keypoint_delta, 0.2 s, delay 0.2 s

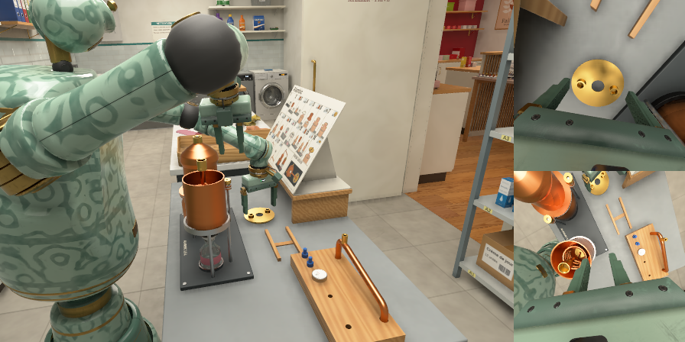R -68 235 758, 5 98 20, 100 -5 -1, 35. L -6 536 1030, -1 100 0, -87 -1 -50, 102. Base. Camera 582, -1 36 93, 100 3 0

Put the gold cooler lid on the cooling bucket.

R568568506502503469489502496 L500500500501501501501500501 B500500500
